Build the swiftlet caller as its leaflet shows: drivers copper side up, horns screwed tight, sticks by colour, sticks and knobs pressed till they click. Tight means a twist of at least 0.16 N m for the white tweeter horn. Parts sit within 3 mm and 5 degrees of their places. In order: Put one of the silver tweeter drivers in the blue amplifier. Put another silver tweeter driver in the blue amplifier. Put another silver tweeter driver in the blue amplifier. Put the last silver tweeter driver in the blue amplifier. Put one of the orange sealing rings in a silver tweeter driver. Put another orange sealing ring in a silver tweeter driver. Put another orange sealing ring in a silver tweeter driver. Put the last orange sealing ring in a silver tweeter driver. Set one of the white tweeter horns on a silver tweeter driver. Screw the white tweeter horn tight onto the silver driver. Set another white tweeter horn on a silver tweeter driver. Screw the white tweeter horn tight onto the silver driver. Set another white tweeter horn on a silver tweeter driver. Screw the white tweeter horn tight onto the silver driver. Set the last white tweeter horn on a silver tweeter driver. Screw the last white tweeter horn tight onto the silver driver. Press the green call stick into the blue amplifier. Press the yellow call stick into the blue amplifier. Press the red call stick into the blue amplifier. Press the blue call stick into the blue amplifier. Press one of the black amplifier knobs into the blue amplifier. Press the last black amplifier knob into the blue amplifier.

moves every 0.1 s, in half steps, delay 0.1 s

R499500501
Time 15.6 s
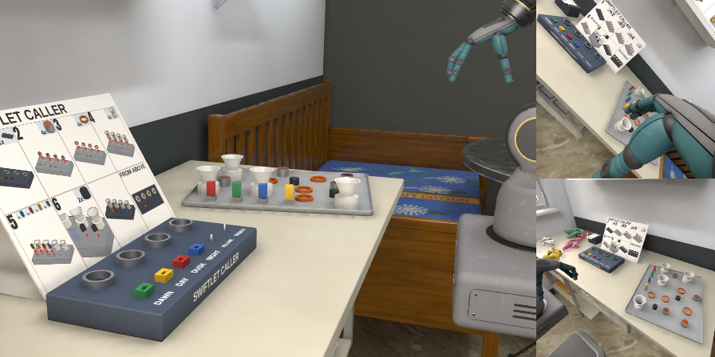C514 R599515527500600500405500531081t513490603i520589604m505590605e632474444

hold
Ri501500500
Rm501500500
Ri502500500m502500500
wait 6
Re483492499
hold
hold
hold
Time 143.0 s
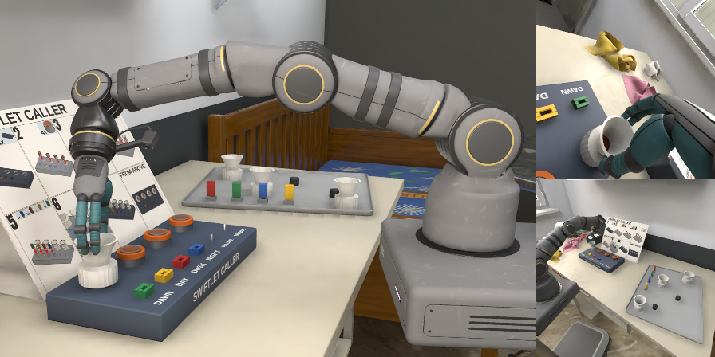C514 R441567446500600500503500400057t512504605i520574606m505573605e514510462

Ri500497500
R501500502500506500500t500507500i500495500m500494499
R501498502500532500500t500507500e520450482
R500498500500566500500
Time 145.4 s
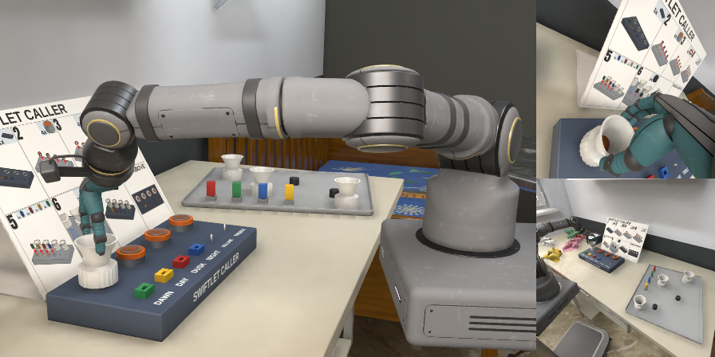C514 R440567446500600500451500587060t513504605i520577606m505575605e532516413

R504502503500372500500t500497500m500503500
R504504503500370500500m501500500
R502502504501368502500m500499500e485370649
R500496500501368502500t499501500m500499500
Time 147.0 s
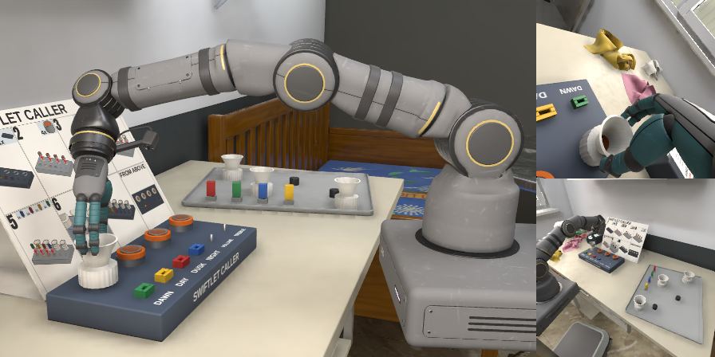C514 R440567446499600500503500400055t513505605i520573606m505572605e514510462

Rt500502500i499500500m500499500
Rt501506500i500499500m500496500
Rt501507500i500498500m500495499
Rt501507500i500496500m500494499
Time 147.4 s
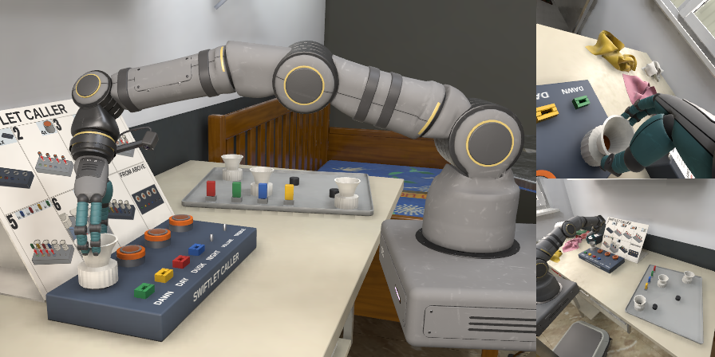C514 R441567446499600500503500400053t513507605i520573606m505572605e514510462

R503498501i500495500
Rt500507500
hold
hold
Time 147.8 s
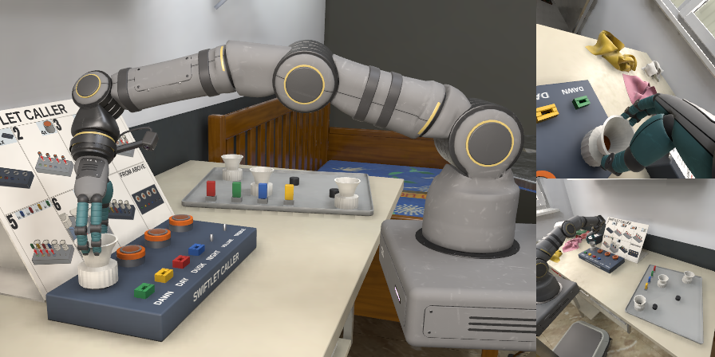C514 R441567446499600500503500400052t512507605i520572606m505572605e514510462

R501498502500532500500
R500498500500568500500
R503498501500602500500
R503498501500622500500e569386456
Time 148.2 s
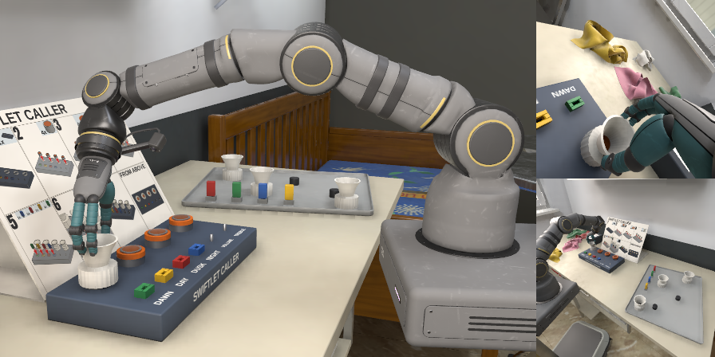C514 R441567446500600500481500402052t512507605i521571606m505571605e516504461

R503498501500632500500
R501500502500636500500
R502500504500636500500
R502502504502636499500t502508500
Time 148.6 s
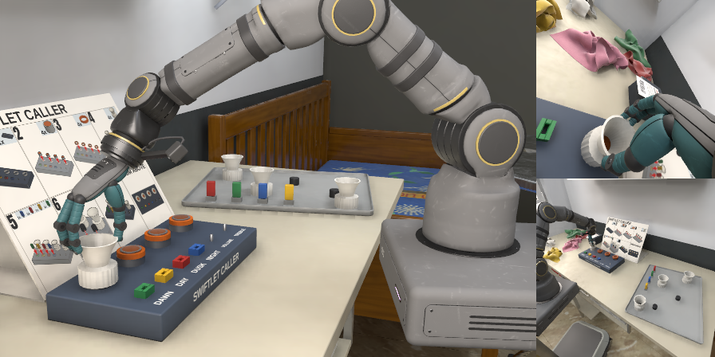C514 R441567446500600500419500441052t512507605i521571606m505571605e528487453

R503504505502636499500e548510365
R502502504502636499500
R499496503502636504500t501504500i498495500m500493500
R498490501505636504500t500503500
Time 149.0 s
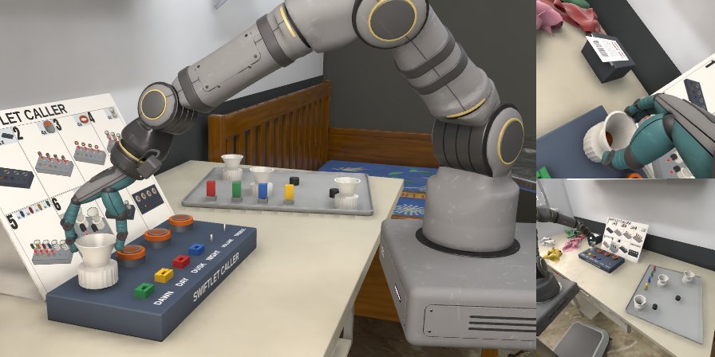C514 R441569446503600499401503515048t514511605i521572605m505570605e535486434

R497488499506636503500t498503500m500495500
R497488499505634502500t498503500i499497500m500497500
R500490500504626503500t500502500i500499500m500500499
R501492502504610503500t501502500i501502500m500501500
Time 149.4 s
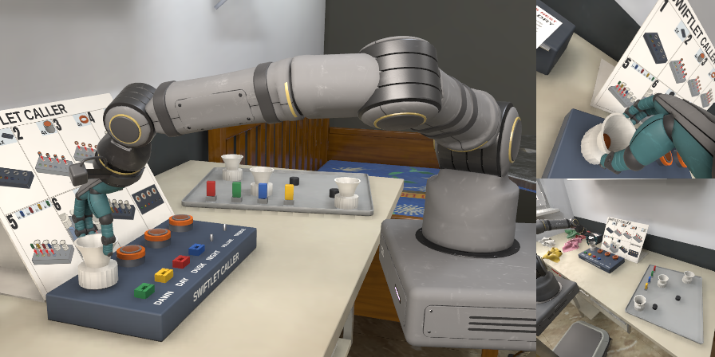C514 R441568446501600499440502580050t513507605i520571606m505569606e536508413

Rt502501500i501502500m500502500
R502496504503524501500t501501500i500503500m500502500e482522509
R501498502500470500500t501500500i500503500m500502499
R501498502499432498500t501496500i500506500m500506499
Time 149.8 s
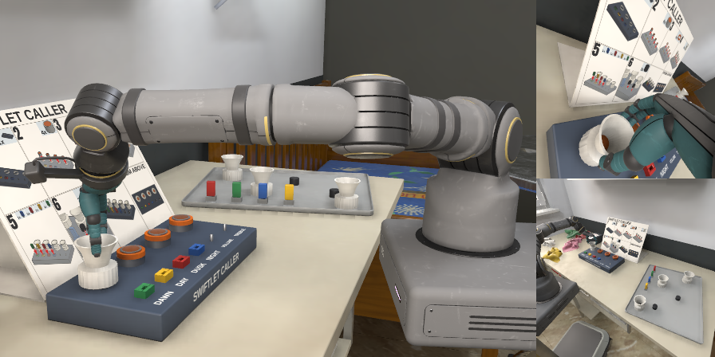C514 R441567446500600501472499596055t514505605i521574606m505572606e529518416

R501498502499400498500t499494500i500504500m500507500
R502500504500382500500t498493499i499502500m500505500
R502502504498372501500t498497499
R504504503500368500500e508356603
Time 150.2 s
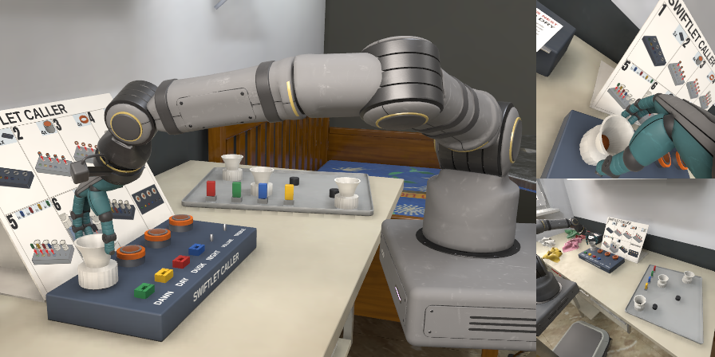C514 R441567446501600500425501566066t514500605i520578606m505578605e536508413

R503502501500366500500t499501500
R502498499499366503500
R497488499497366504500e467438666
R496484500498366505500e458482634
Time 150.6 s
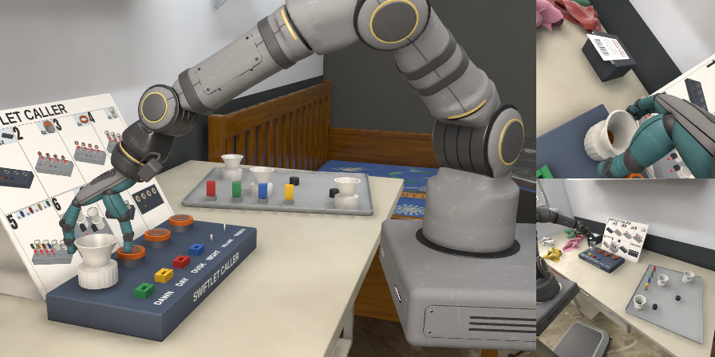C514 R442569446502600501400502496066t513500604i520578606m505579605e536487433

R495486498496364505500e449518600
R496492500495364503500e438548579
R496494502496364500500
R498498505496368500500t500503500i500499500m500497500
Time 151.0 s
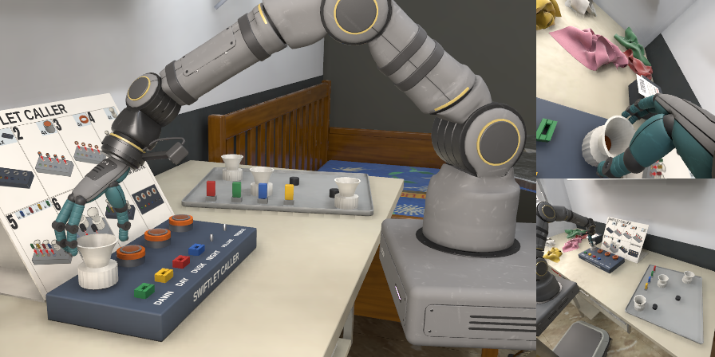C514 R441567445500600501431501427066t513500604i520578606m505579605e528486452

R501498506497376499500t500505500i500496500m500495500
R501500506497392499500t500505500m500495500
R503500505499428498500t500505500i500496500m500495500
Rt499500500i500496500m500495500
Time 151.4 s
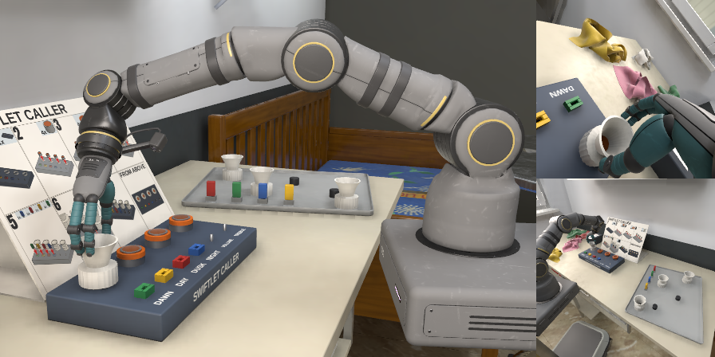C514 R440567446499600500494500400058t513504604i520575606m505574605e517503461

R504500503499488498500t500499500m500495500
Ri500496500m500501500
Ri500496500m500501500
Rt500502500i500501500m500499500
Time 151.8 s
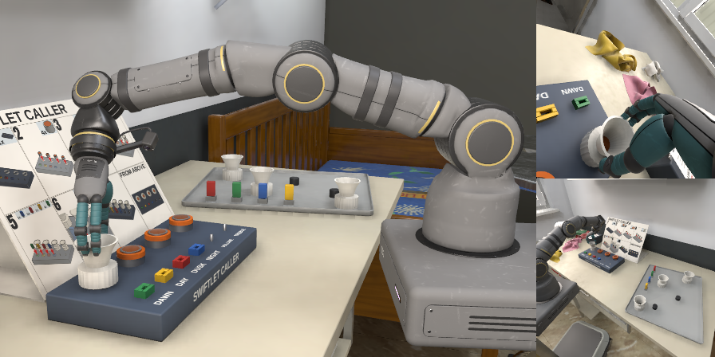C514 R441567446499600500503500400056t513503604i520571606m505572605e514510462

R501500502500518500500t500506501i500499500m500496500
R501500502500548500500t500511500i500496500m500494499
R501498502500580500500t500511500i500495500m500493499
R502498499500606500500i499495500e563388461
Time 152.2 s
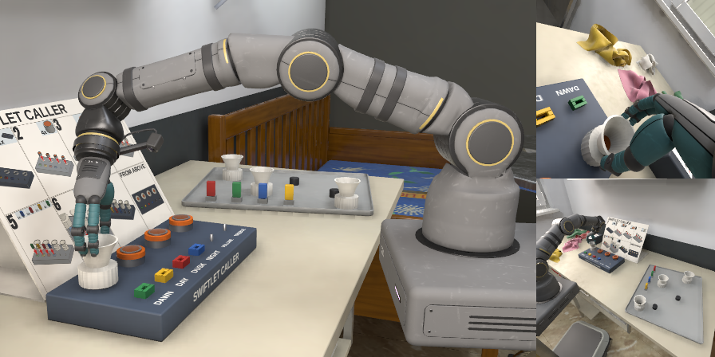C514 R441567446500600500488500401052t513507605i520571606m505571605e515506462

R503496501500622500500t501510499i499494499m500493499
R503498501500630500500
R502498504500632500500t501511499i500496500m500494499
R502498504500630500500
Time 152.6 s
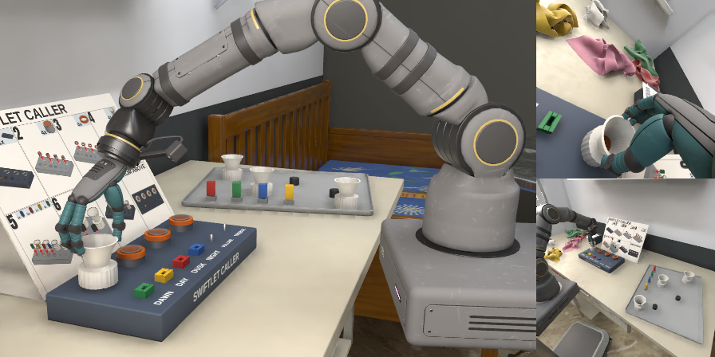C514 R441568446500600500428500431051t512507604i520570605m505570605e526489455

R502500504502630499500e551482397
R502502504502630499500
R501500502502632499500t501508500i499493500
R499494503503632501500
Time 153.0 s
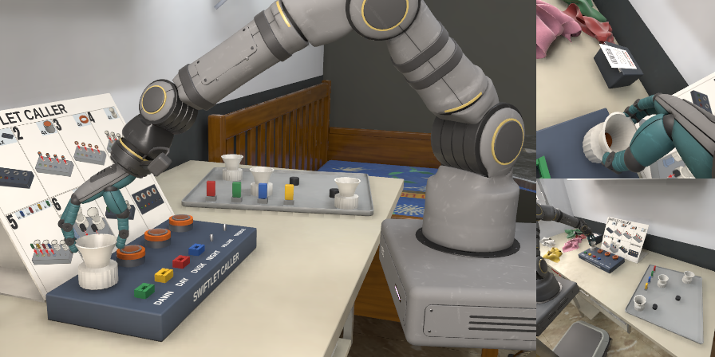C514 R441568446502600499400502499048t513510604i521572605m505570605e534484440

R497490499505632504500t500505500i498492500m500494499
R497488499506632503500
R499488498506626503500t500504500i499497500m500498500e478636442
R500490500504616503500t500502500i501501500m500501500e459608488
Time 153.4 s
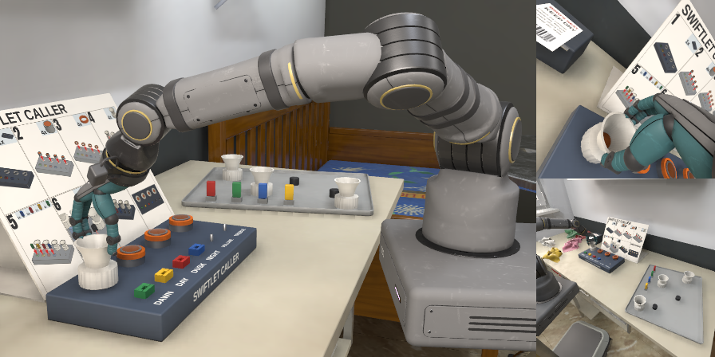C514 R441568446502600499426502568048t513508605i520569606m505568605e537503415

R501492502504586503500t501502500i501503500m500502500
R501494502503544501500t501501500i501503500m500502500
R501496502500494500500t501501500i500503500m500502500
R501496502500452500500t501500500i500503500m500503500
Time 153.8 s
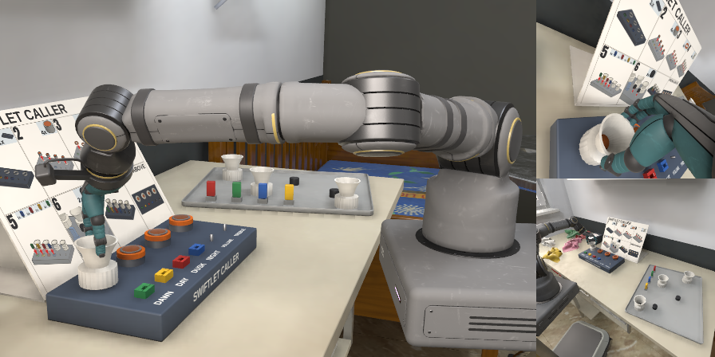C514 R441568446500600501463499593053t513506605i521573606m505571606e532517414

R501498502499418498500t501494500i499507500m500509500
R501500502500394500500t500493500i499505500
R501502502499380498500e524378548
R502504504498374501500t499498500m500501500
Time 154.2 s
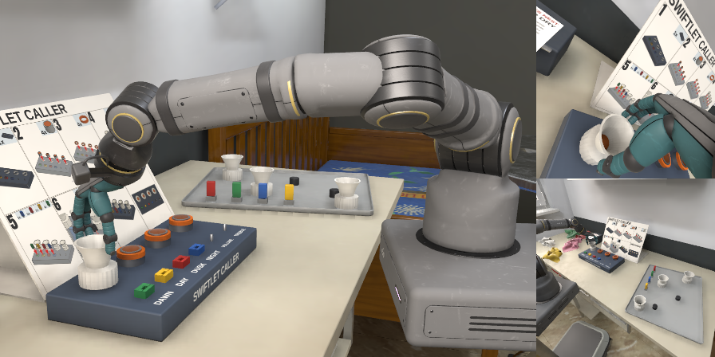C514 R441567446501600500425501566066t514501605i520579606m505579606e536508413

R503502501498372501500
R500498500499372503500
R499490498499370503500e470436664
R497486499498370505500e464478635
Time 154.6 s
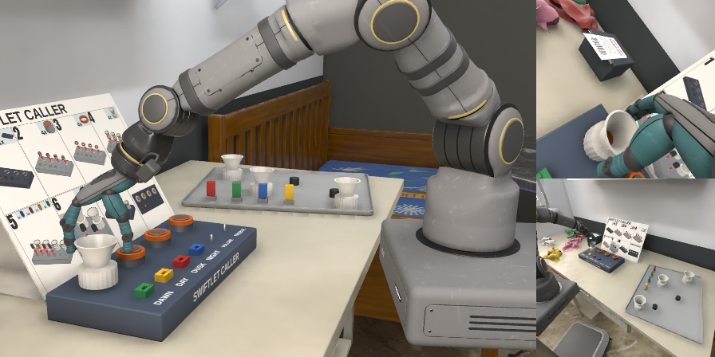C514 R442569446502600501400502500067t513500605i520579606m505579606e536487433

R496486500497370504500
R496490500495370503500
R496494502496370500500
R499498503497370499500
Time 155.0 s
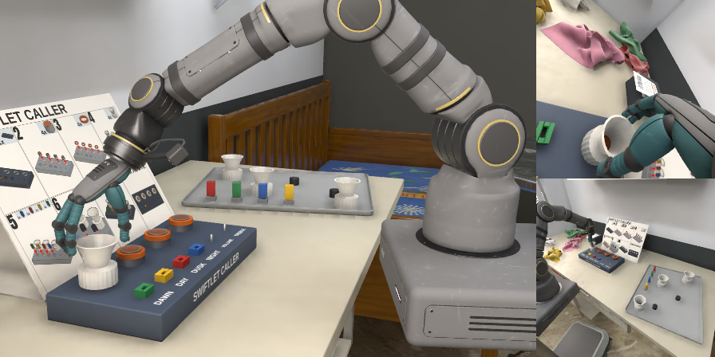C514 R441567446500600502427501432067t513500605i520579606m505579606e529486452

R500500504497376499500t500504500i500497500m500496500
R502500504496386497500
R503502505498414496500t500504500i500497500m500495500
R505502504499450498500t500504500i500497500m500495500
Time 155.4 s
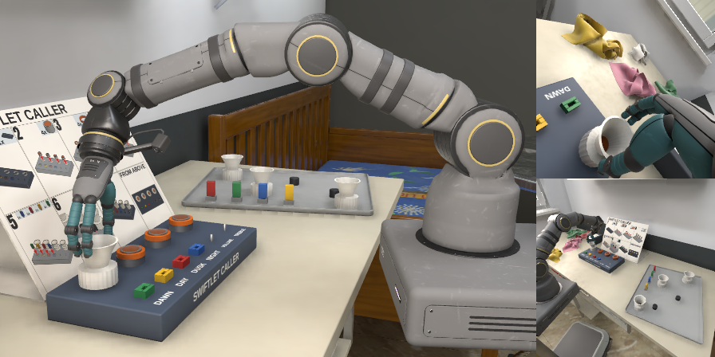C514 R440567445499600500488500401061t513502605i520576606m505576606e518501460

R505500504499478498500t500498500i500497500m500495500
Ri500497500m500495500
Ri500497500m501500500
Ri500497500
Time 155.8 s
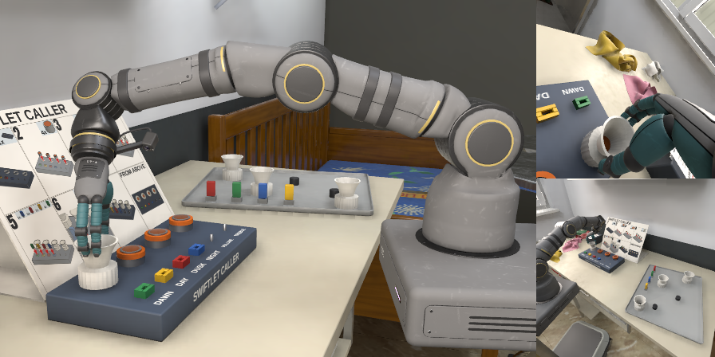C514 R441567446500600500504500400058t513502605i520573606m505572606e514510463

Ri500497500
Rt500502500i500500499m500498499
Rt500507500i500498500m500495499
Rt500511500i500496500m500493499
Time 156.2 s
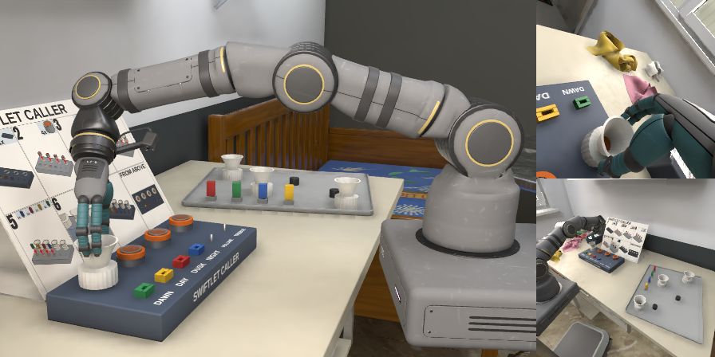C514 R441567446500600500503500400058t513502605i520572605m506573605e514511463

hold
Rt500509500i500494500m500492499
R501498502500508500500m499491499
R501498502500536500500
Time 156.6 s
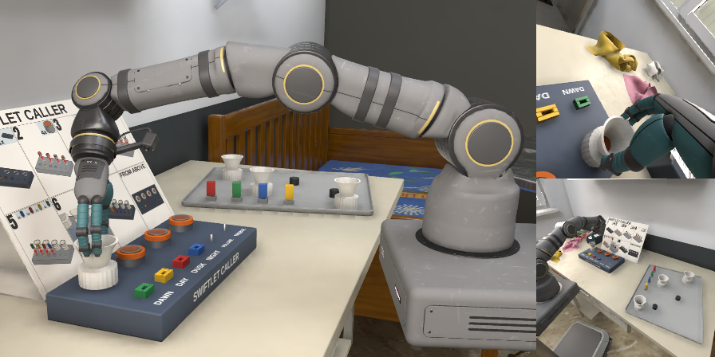C514 R441567446500600500503500400052t513507605i520571605m506572605e514511463

R501498502500570500500e541404475
R501498502501602502500
R501498502501620502500m500493499
R502498504500630500500
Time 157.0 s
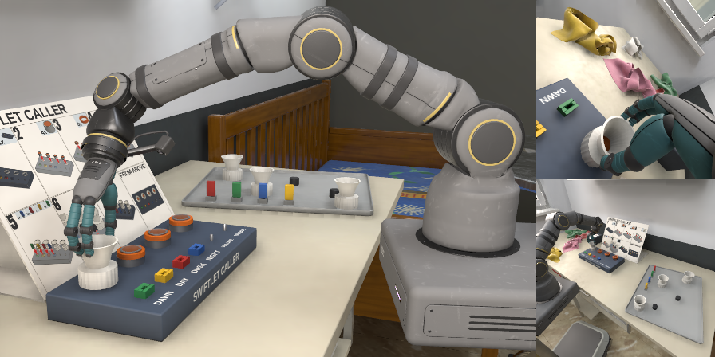C514 R441568446500600500464500407052t513506605i520570606m505570605e519498460

R502498504500634500500
R503500505500634500500
R503502505502634499500e555476400
R503502505502634499500
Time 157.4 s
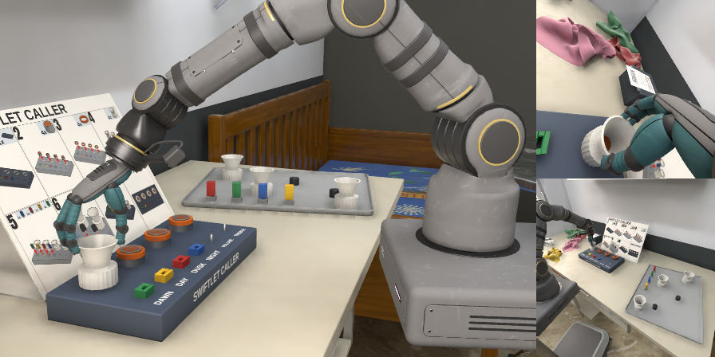C514 R441568446501600500409501458051t512507605i521571605m505571606e530484451

R502500504503632501500t501507500i498493500m500492499
R501492502504622503500
R500490500505610504500
R499488498505602504500
